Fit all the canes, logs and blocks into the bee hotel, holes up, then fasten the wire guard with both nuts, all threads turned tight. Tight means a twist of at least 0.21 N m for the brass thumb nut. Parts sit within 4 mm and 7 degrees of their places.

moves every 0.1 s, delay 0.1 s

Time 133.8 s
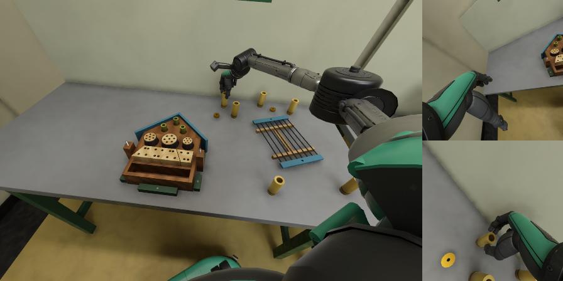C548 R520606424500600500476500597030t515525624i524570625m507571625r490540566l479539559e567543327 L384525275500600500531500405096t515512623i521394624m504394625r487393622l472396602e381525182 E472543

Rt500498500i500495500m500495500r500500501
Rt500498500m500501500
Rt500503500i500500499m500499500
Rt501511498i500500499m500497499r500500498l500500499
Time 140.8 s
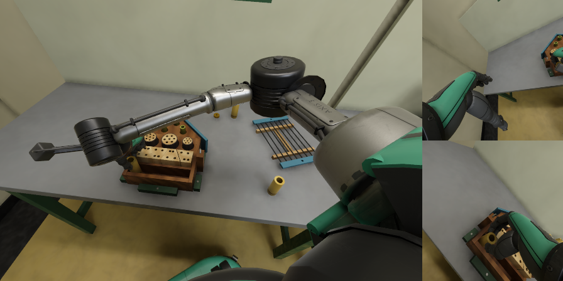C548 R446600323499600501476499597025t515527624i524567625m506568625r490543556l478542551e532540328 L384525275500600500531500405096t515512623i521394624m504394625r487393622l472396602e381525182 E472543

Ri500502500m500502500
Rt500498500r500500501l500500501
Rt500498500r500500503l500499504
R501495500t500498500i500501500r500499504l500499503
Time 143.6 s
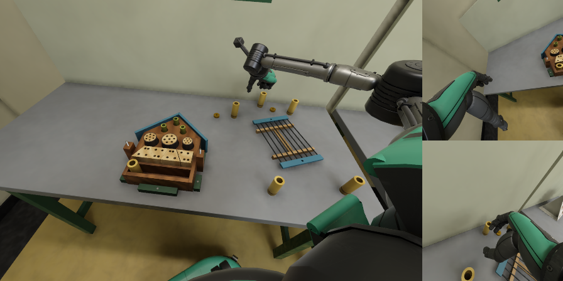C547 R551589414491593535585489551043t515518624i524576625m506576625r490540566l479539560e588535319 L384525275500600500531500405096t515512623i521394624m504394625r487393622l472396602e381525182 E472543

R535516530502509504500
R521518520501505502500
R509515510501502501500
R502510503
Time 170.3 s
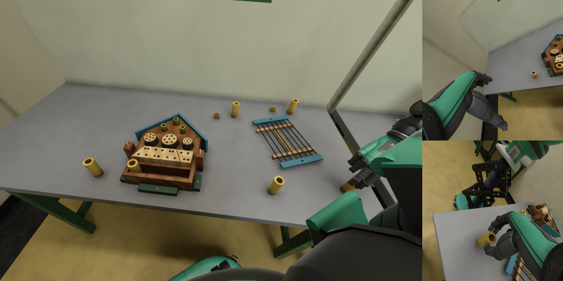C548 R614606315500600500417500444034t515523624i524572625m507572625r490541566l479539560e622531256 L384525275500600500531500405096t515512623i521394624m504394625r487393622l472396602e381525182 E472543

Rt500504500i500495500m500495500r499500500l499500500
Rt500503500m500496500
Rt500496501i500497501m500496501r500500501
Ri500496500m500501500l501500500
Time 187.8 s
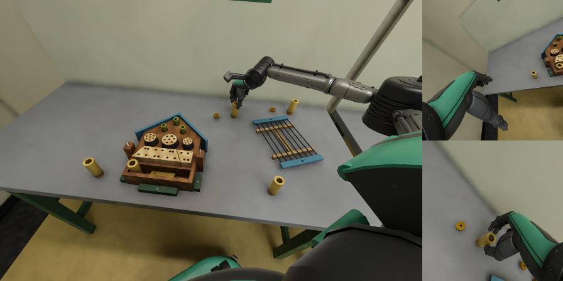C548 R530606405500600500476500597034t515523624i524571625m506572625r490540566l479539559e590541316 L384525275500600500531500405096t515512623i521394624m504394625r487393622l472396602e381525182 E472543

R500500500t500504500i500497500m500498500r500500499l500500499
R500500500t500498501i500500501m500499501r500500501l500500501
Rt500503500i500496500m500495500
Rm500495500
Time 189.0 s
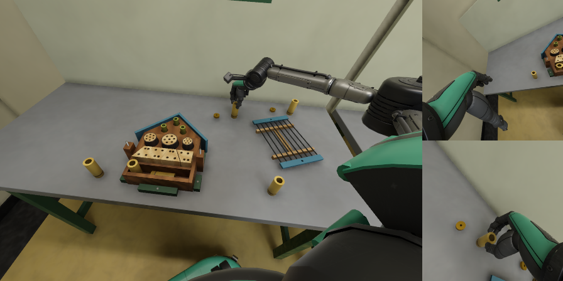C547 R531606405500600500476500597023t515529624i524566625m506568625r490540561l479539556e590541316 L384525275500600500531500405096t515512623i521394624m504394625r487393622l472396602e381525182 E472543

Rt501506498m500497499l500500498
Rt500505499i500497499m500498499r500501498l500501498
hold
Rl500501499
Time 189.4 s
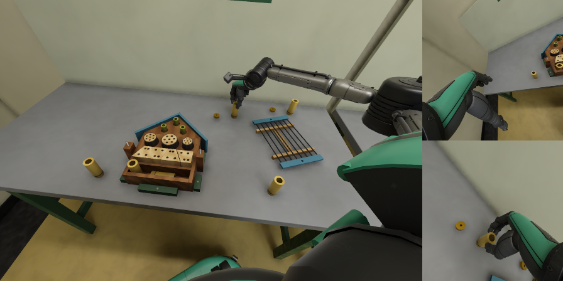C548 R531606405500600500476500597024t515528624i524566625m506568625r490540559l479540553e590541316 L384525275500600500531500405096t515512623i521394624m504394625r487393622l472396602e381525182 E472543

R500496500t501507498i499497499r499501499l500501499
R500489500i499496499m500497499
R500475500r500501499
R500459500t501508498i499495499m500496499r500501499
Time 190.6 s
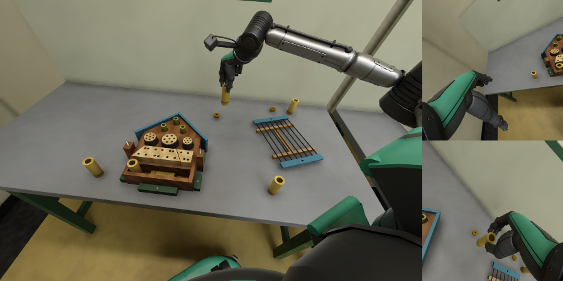C548 R513575383500600500477499597023t515529624i524566626m506567625r490543556l478542551e593534315 L384525275500600500531500405096t515512623i521394624m504394625r487393622l472396602e381525182 E472543

R456501447
R456501447t501505499i500497499m500498499r500500501l501499501e479500514
R456500447t501504499r500499502l501499502e474499516
R456500447t501503499i499498499m500499499r500499503l501499503e467501518
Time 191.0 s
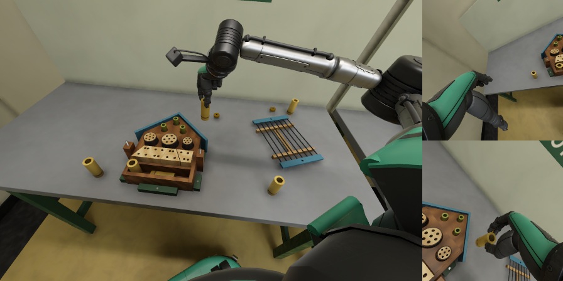C548 R496575362499600500477499597024t515528624i524566626m506568625r490543557l478541552e587535319 L384525275500600500531500405096t515512623i521394624m504394625r487393622l472396602e381525182 E472543

R456500447r500499503l500499503e460503519
R456501447t500506499m500498500e454503518
R457500448t501509498i499496499m500497499l501500500e450502516
R458502448t501512497i499494499m500495499r500501498l500501498e445503512
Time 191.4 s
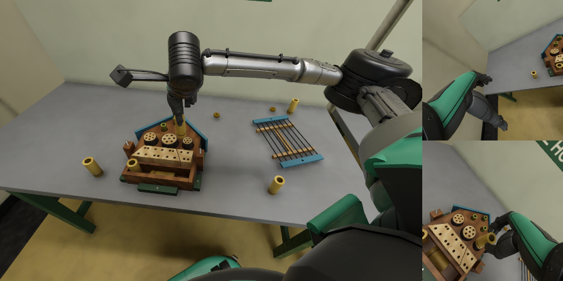C548 R478575340499600501477499597024t515528624i524566625m506568625r490541560l478540555e572535326 L384525275500600500531500405096t515512623i521394624m504394625r487393622l472396602e381525182 E472543

R463507454t501510497e448505508
R470512463r500501497l500501498
R480515476t500508498l500501498
R490513488i500495499m500496499r499501498
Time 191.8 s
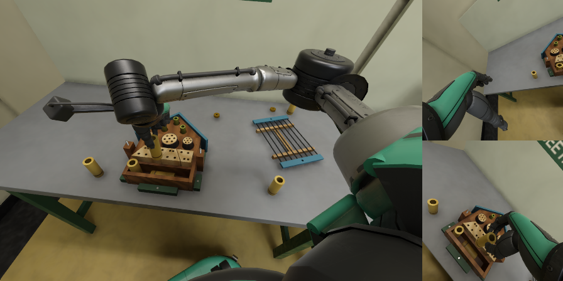C548 R464579323500600501476499597023t515529624i524566626m506567626r490542558l478542552e551537330 L384525275500600500531500405096t515512623i521394624m504394625r487393622l472396602e381525182 E472543

R497509496t500507499i500496499m500497499
R500505499
R500503500t501506499i499497499r500500501l501499501
Rt501505499m500498499r500499502
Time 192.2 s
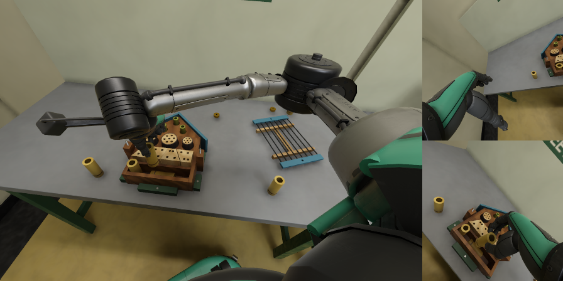C548 R462582321500600500476500597023t515528624i524566625m506567626r490543556l478542551e547539330 L384525275500600500531500405096t515512623i521394624m504394625r487393622l472396602e381525182 E472543

Rt501504499i499498499m500499499l501499502
Rr500499502l500499502
Rr500499502l500499502
Rt501506499i500497500m500498500
Rt501507498m500497499
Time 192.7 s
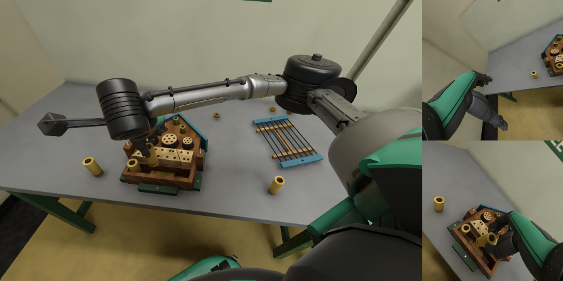C548 R462583321500600500476500597024t515528624i524566625m506568625r490542559l478540554e547539330 L384525275500600500531500405096t515512623i521394624m504394625r487393622l472396602e381525182 E472543

R500501499i499496499r500501499l501501499
R499502499499500499500i499496499
R499506500498500498500t500505499
R500510500t500506499
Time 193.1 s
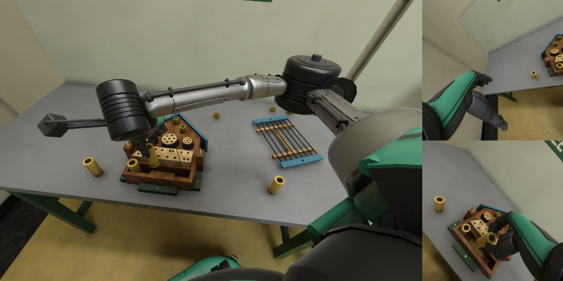C548 R462583321500600500476500597023t515528624i524566625m506568625r490542559l479541553e547540330 L384525275500600500531500405096t515512623i521394624m504394625r487393622l472396602e381525182 E472543

R500512500t500507498r500500499
R498512500l500500499
R496509501
R497506500t501507499
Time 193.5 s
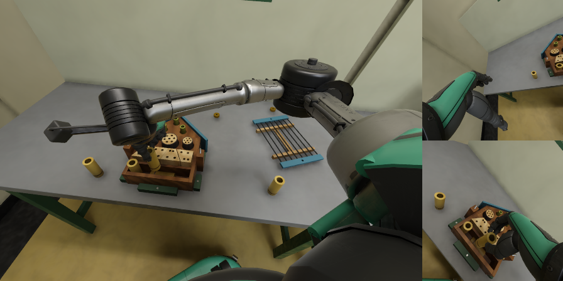C548 R462587321501600498476502597023t515528624i524566626m506568625r490542558l479541553e547542329 L384525275500600500531500405096t515512623i521394624m504394625r487393622l472396602e381525182 E472543

Rt501508499i499496499r500500499
R500501500m500496499r500501499
Rt501508498l500500499
Rt501507498i500496499m500497499
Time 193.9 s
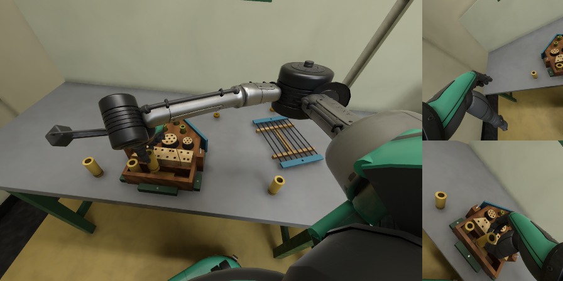C548 R461589321501600498476502597023t515529624i523566626m506568625r490542558l478541552e546542329 L384525275500600500531500405096t515512623i521394624m504394625r487393622l472396602e381525182 E472543

Rt501505498
Rt501505499i500497499m500498500r500499501l501500501
Rl501500502
R500500500500500501500t501507498i499497499m500497499
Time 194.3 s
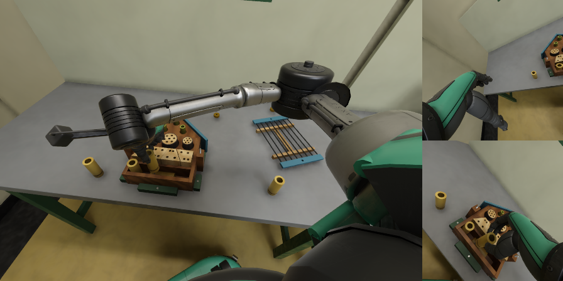C548 R461589321501600498476502597024t515528624i524566625m506568625r490543557l478541552e546543329 L384525275500600500531500405096t515512623i521394624m504394625r487393622l472396602e381525182 E472543

R500501500501500502500i499496499
R500503500501500503500m500497499
R501506500l500500499
R501508500t500509498i499495499m500496499r500501499
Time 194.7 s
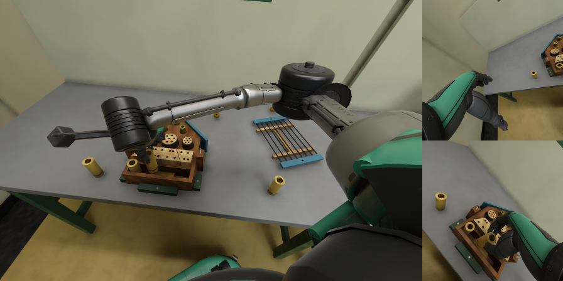C548 R461590321499600499476500597023t515528624i524566625m506568625r490542558l479541553e547543329 L384525275500600500531500405096t515512623i521394624m504394625r487393622l472396602e381525182 E472543

R500508500t500510498r500501498l500501498
R499506500
Rt501509498e499497500
hold
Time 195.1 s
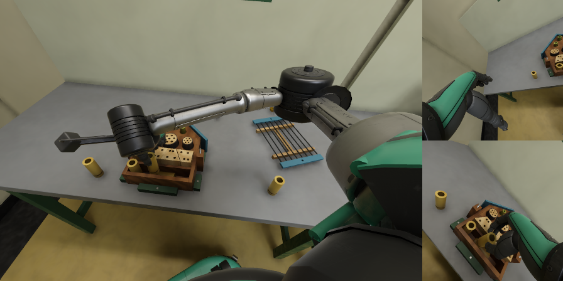C548 R461593321498600499476500597023t515529624i524566625m506568625r490543557l478542551e547545329 L384525275500600500531500405096t515512623i521394624m504394625r487393622l472396602e381525182 E472543

Rt501507499
Ri500496499m500497499
Rt501507499
Rt501506498r500500501l500499501
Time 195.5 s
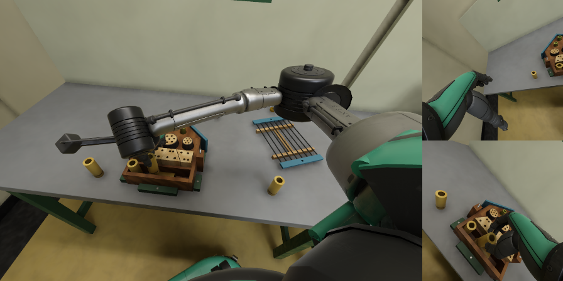C548 R461594321498600499476500597023t515528624i524566625m506568625r490543556l478542551e547544329 L384525275500600500531500405096t515512623i521394624m504394625r487393622l472396602e381525182 E472543

R501502500t501505499i499497500m500498500
R501506500t501504499r500499502l501499502
R501511500i499498499r500499502l501499502
R500515500m500498499r500499502
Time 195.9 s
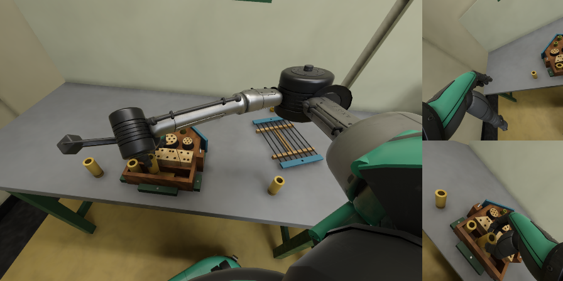C548 R461595321498600499476500597024t515528624i524566626m506568626r490542558l478541552e547544329 L384525275500600500531500405096t515512623i521394624m504394625r487393622l472396602e381525182 E472543

R500514500l500500501
Rr500500501l500500501
R500502500t500507498i500497499m500497499
Rt500509498i500495499m500496499r499500499l500500499
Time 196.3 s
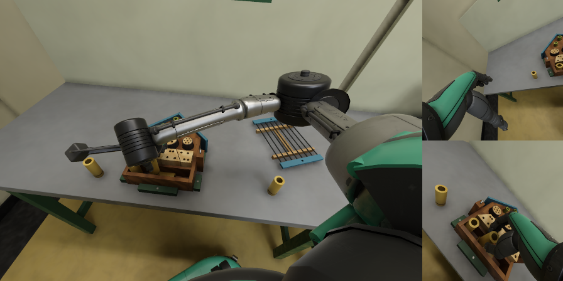C548 R461599321498600499476500597024t516528624i524566625m506568625r490542560l479540554e548547329 L384525275500600500531500405096t515512623i521394624m504394625r487393622l472396602e381525182 E472543

Rt500510497r499501498l500501498
Rt500511497i499494499m500495498r500501497
Rl500501498
Rt500510498r500501498
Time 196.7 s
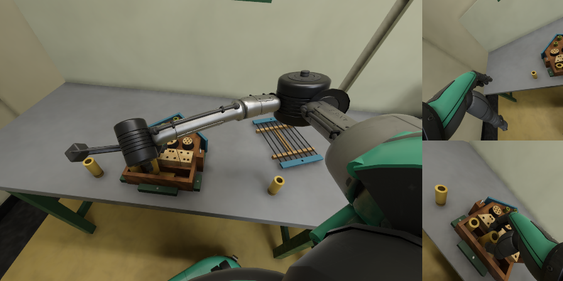C548 R461599321498600499476500597023t516529624i524566625m506568625r490542558l478541553e547547329 L384525275500600500531500405096t515512623i521394624m504394625r487393622l472396602e381525182 E472543

R500497500t500509498i499495499
R501492500
R500485500i499496499m500496499
R500479500t500508498
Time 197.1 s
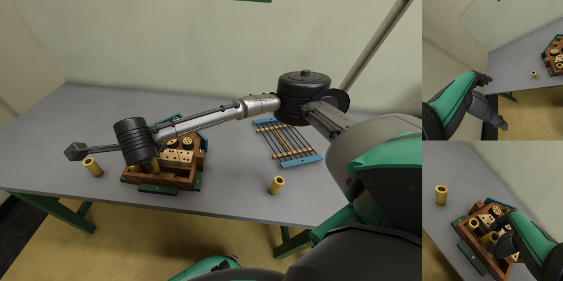C548 R461598321498600499476500597023t515529624i524565625m506568625r490543556l478542551e548546329 L384525275500600500531500405096t515512623i521394624m504394625r487393622l472396602e381525182 E472543

R500479499m500497499
R500485500t501507498i500497499
R500492500
R500496500r500499501
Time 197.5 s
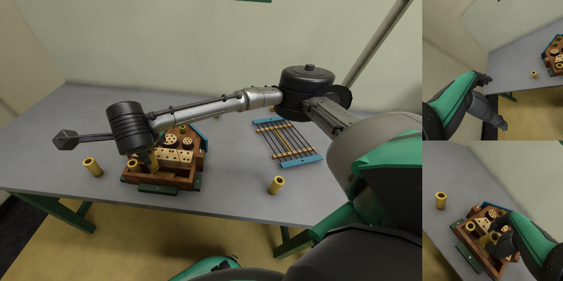C548 R461591321498600499476500597023t515529624i524566625m506568625r490543556l478542551e547544329 L384525275500600500531500405096t515512623i521394624m504394625r487393622l472396602e381525182 E472543

Rt501508498i499496499m500496499
R500499500t501509498i499495499m500495499
R500499500t501510498r500501499
hold
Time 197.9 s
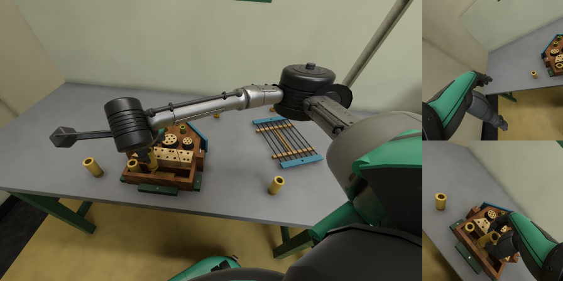C548 R461590321498600499476500597023t515529624i524566625m507568625r490542557l478542551e547543329 L384525275500600500531500405096t515512623i521394624m504394625r487393622l472396602e381525182 E472543

hold
Rt500508498i499496499m500496498
Rt500507498
R500496500t500505499i499497500m500498499r500499501
R500489500l501500501e499492501
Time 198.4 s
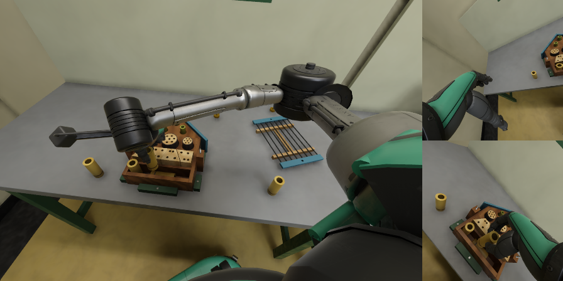C548 R461590321498600499476500597023t515529624i524566625m507568625r490543556l478542551e547543329 L384525275500600500531500405096t515512623i521394624m504394625r487393622l472396602e381525182 E472543

R496479502t501507498i499497499m500497499e495487502
R487468507
R473468514t501506499i500497499r500500501
R458477523t501507499i500496499m500496499l500499501
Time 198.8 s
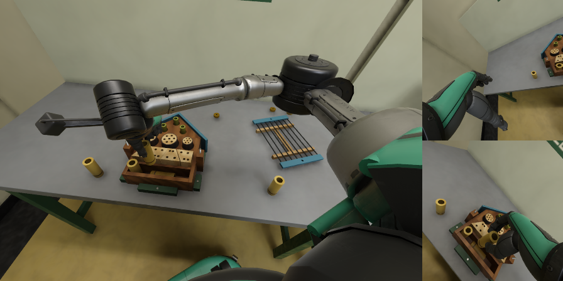C548 R459582322498600499476500597023t515529624i523566625m507568625r490542557l479541552e545539330 L384525275500600500531500405096t515512623i521394624m504394625r487393622l472396602e381525182 E472543

R449490528501500499500t501509498i499495499m500495499r499500500l500499500
R445496530i499495499r500501499l500500499e456493491
R444500530502500501500t500508498i499496499r500501498e456493488
R444501531t500507498m500497499
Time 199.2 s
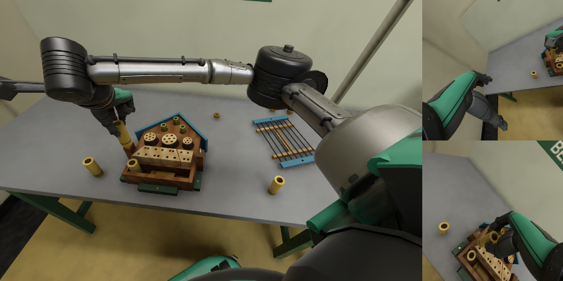C548 R440576333500600500476500597023t515529624i524566625m507568626r490542558l478541552e529535328 L384525275500600500531500405096t515512623i521394624m504394625r487393622l472396602e381525182 E472543

R449511529502499501500t500506498i500497499
R455524525m500498499r500499501l500500501
R469540517502500501500t501505499i500498500r500499502
R485550509t501508498i499497499m500496498
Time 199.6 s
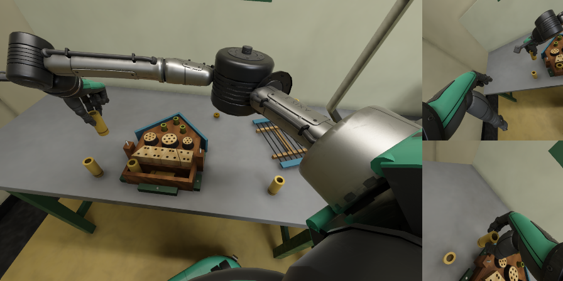C548 R419580344500600501476499597023t515528624i524566625m507568626r490543557l478541552e511535320 L384525275500600500531500405096t515512623i521394624m504394625r487393622l472396602e381525182 E472543

R497552503t501510498i499495499m499495498r499500500e496521494
R501546501r500501498l501500499
R501533500m500495499r500501498
R501521499501500500500
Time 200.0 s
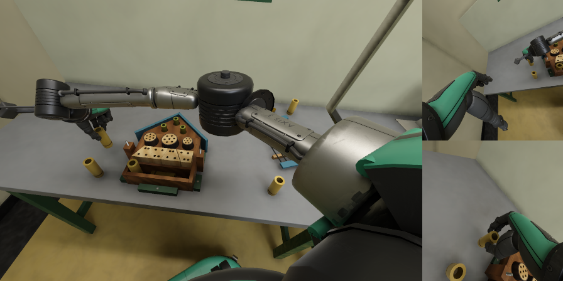C548 R415599346499600502476498597023t515529624i524566625m506568625r490542558l478541552e507544316 L384525275500600500531500405096t515512623i521394624m504394625r487393622l472396602e381525182 E472543

R500510500
R500504500t501508498i499496499m500496499
R500502500t500507498m500497499
Rt500506498i499497499
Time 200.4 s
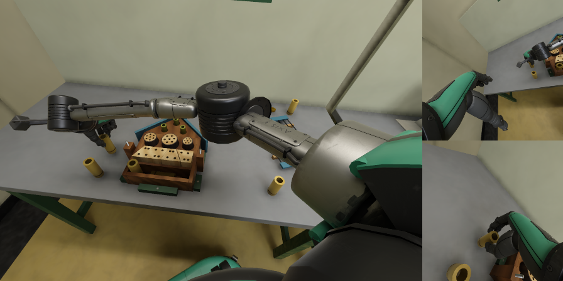C548 R415605347499600503476497597023t515529624i524566625m506568626r490543557l479541551e507547315 L384525275500600500531500405096t515512623i521394624m504394625r487393622l472396602e381525182 E472543

Rt500505499r500500501l500500501
Rt501506499r500499501
Rt501508498i500496499m500496498
Rt501509498r500500499
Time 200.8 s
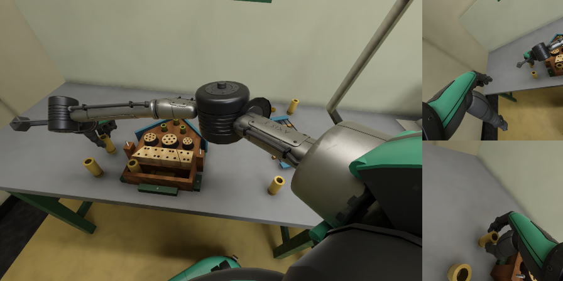C548 R415606347499600503476497597023t515528624i524566625m506568625r490543557l478541552e507547315 L384525275500600500531500405096t515512623i521394624m504394625r487393622l472396602e381525182 E472543

Rm500496499l500500499
R500501500i499496499
R500504500499500500500t501509498l500501499
R499506500
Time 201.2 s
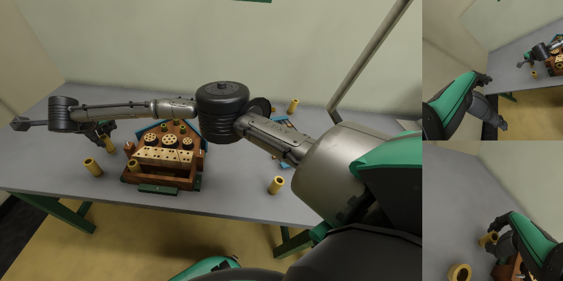C548 R415606347499600503476497597023t515529624i524566625m506568625r490542557l478541551e506547315 L384525275500600500531500405096t515512623i521394624m504394625r487393622l472396602e381525182 E472543

R499506500r499501499
R499504500500500501500
R500503501t501508498
Rt501507498
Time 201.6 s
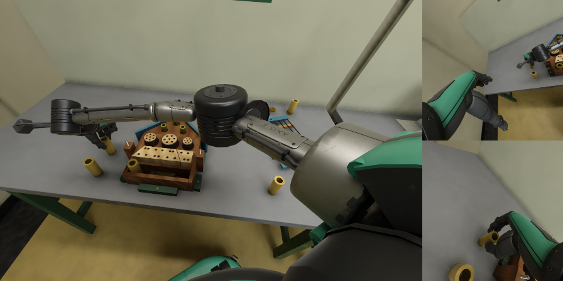C548 R414608346499600502476498597023t515529624i524566625m506568625r490543556l478542551e506548314 L384525275500600500531500405096t515512623i521394624m504394625r487393622l472396602e381525182 E472543

R501500500i499497499r500500501
Rl501499501
hold
Rt500510497i499495499
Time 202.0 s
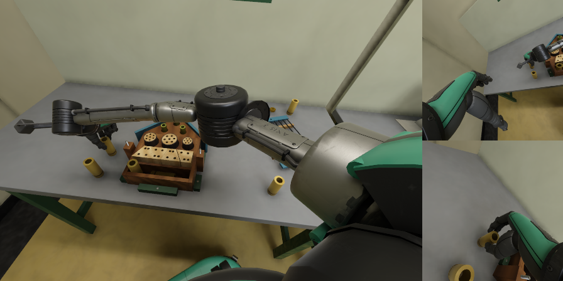C548 R414609347498600502476498597023t516529624i524566625m506568625r490543557l478542551e506548315 L384525275500600500531500405096t515512623i521394624m504394625r487393622l472396602e381525182 E472543

Rt500505499i500498500m500498499
Rt500499500i501500500m500499500l500501499
Ri500501500m500501500
Rt500498500i500502500m500502500
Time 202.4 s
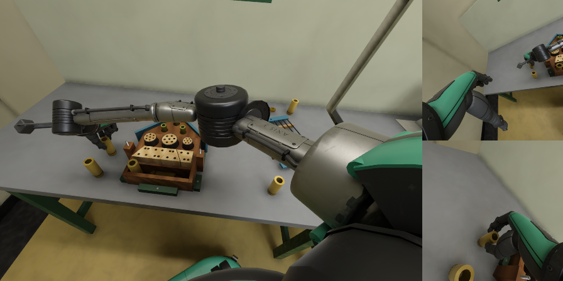C548 R414609347498600502476498597025t515528624i524566625m506568626r490543557l478542551e506548315 L384525275500600500531500405096t515512623i521394624m504394625r487393622l472396602e381525182 E472543

Rt500498500i499503500m500503500
R500500500t500497500i500503500m500503500
Rt500491500i500508500m500508500r500500502l500500502
Rt500489500i500511500m500509500r500498506l501498505
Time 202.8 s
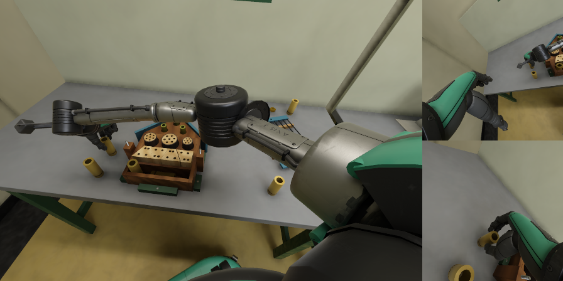C548 R414609347498600502476498597031t515525624i524570625m507572626r490543557l478542551e506548314 L384525275500600500531500405096t515512623i521394624m504394625r487393622l472396602e381525182 E472543

Rt500490500l501497505
Rr500499503l501498505
Rr500500502l500500503
Rr500500502l500500502
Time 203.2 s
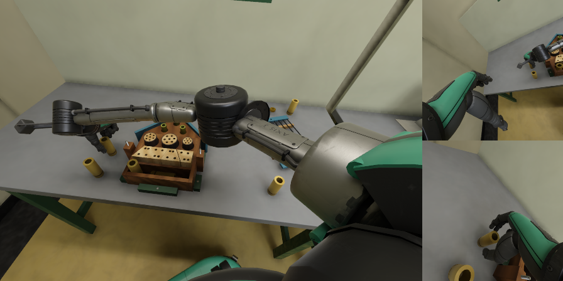C548 R414609347498600502476498597051t515514624i524580625m507580626r490541563l479539557e506548314 L384525275500600500531500405096t515512623i521394624m504394625r487393622l472396602e381525182 E472543

Rl500500502
Rr500500502
Rr500499501
Rr500499501
hold
R500496500
R500488499
R501476499
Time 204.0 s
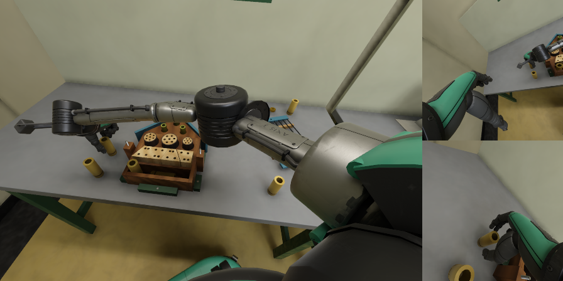C548 R414608347498600502476498597052t515513624i524580625m507580626r490540566l478539559e506548314 L384525275500600500531500405096t515512623i521394624m504394625r487393622l472396602e381525182 E472543

R501462499
R501456499499500499500e501478506
R500458499498500498500e498477503
R500467500
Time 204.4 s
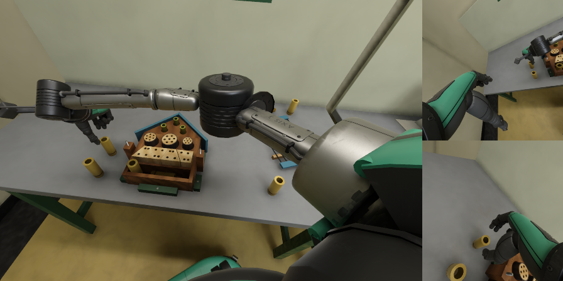C548 R414595346498600502476498597052t515513624i524580625m507580626r490540566l478539559e507542317 L384525275500600500531500405096t515512623i521394624m504394625r487393622l472396602e381525182 E472543

R500477500499500499500
R500488500
R500495500
hold
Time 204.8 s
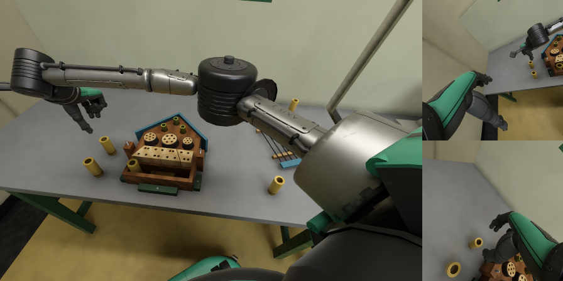C548 R415585346500600500476500597052t515513624i524580625m507580626r490540566l478539559e507537317 L384525275500600500531500405096t515512623i521394624m504394625r487393622l472396602e381525182 E472543

hold
hold
R509500503t500501500m500499500
R519500507t500506500i500497500m500497499l501500499
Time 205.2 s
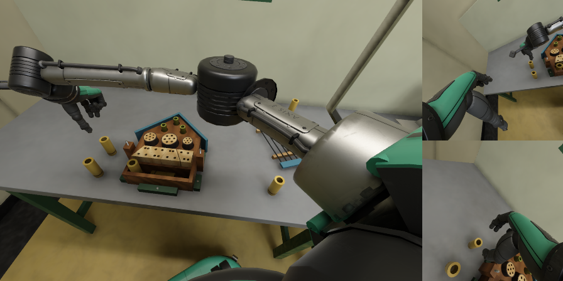C548 R415584346500600500476500597052t515513624i524580625m507580626r490540566l478539559e507537317 L384525275500600500531500405096t515512623i521394624m504394625r487393622l472396602e381525182 E472543

R536501514t500502500i500498500m500497500l501500500
R551501519500501500500t500502500m500498500e549501524
R562501523t500506500i500497500m500496500r500500499l500500499e559499524
R566501524499502500500t500501500i500499500m500499500r500500501l500499500
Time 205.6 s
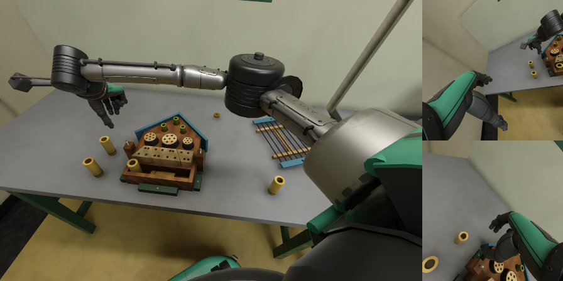C548 R431585352500600501477499597046t515517624i524578625m507577625r490540566l479539559e520538324 L384525275500600500531500405096t515512623i521394624m504394625r487393622l472396602e381525182 E472543

R567501524t500505500i500497500m500497500r500500499l500500499
R567501524500502499500t500498500i500499500m500501500r500500501l500500501
R567501525500502499500e562498501
R567501525i500501500e561496496
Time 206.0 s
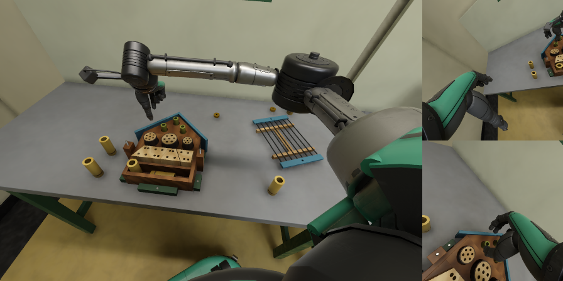C548 R458586362500600500479500598041t515520624i524575625m506575625r490540566l479539559e546539330 L384525275500600500531500405096t515512623i521394624m504394625r487393622l472396602e381525182 E472543

R567500525500502500500e559496491
R567502524500502500500e555496487
R567501524500502500500
R567501525500502499500
